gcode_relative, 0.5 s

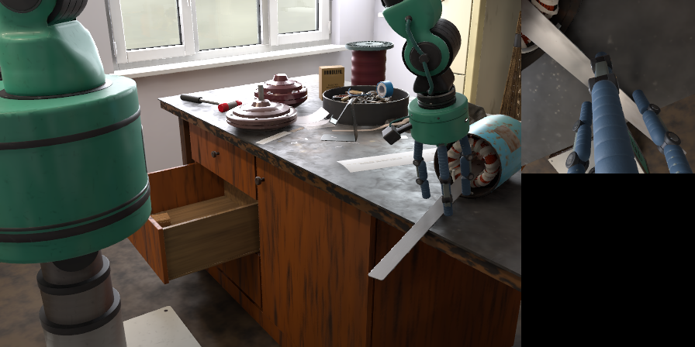R 637 -389 470, 24 0 -97, 25 -97 6, 70. Camera -132 -1014 883, 47 81 -35, 86 -51 -4

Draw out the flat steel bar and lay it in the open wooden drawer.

G91 G1 X1.6 Y0.9 Z-7.8
